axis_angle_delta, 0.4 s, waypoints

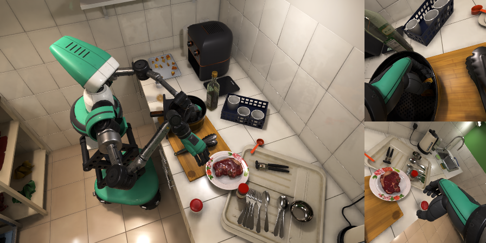R 391 -532 263, -1 0 -100, 55 -84 0, 54, tips 15 12 124, 21 81 126, 4 81 126, -12 82 122, -27 84 109. L 522 -216 76, -11 -22 -97, -92 -35 18, 6, tips 14 -33 125, 24 -55 125, 6 -54 126, -10 -43 56, -22 -42 51. Base. Camera 170 -998 1123, 20 60 -77, 93 -36 -4

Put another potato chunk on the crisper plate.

right position: -0.1 -0.1 0.0; gripper: 5.5; thumb: 0.0 0.0 0.0; index: 0.0 0.0 0.0; ring: 0.0 0.0 0.0; little: 0.0 0.0 0.0
left position: 0.0 0.0 -2.0; rotation: 0.56 -0.13 0.82 0.8; gripper: 0.0; thumb: 0.1 -1.4 -0.5; index: -0.1 0.5 -0.3; middle: 0.0 0.7 -0.3; ring: 0.0 0.0 0.0; little: 0.1 0.1 0.1
base: 0.0 0.1 0.0
